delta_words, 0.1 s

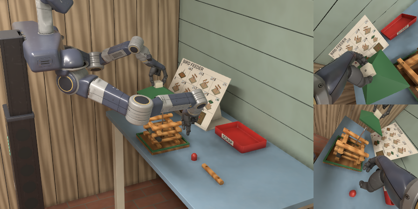R 147 887 1745, -1 100 4, -12 -4 99, 37, tips 15 21 124, 24 72 125, 7 73 125, -10 40 65, -21 39 59. L 13 773 2048, -1 100 0, -91 -1 -41, 35, tips 16 -21 124, 24 -71 125, 7 -71 125, -10 -43 56, -22 -42 51. Base. Camera 1021, 0 40 92, 100 -1 0

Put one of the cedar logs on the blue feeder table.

R left 32 up 17 away 39 tipaway 1 ccw 8 tipleft 1 close 1t500500500i500500500m500499500r500500501l500500501 L left 5 down 36 away 35 tipaway 0 close 15t502478494i499511497m499510497r500500500l500500500 B500500500
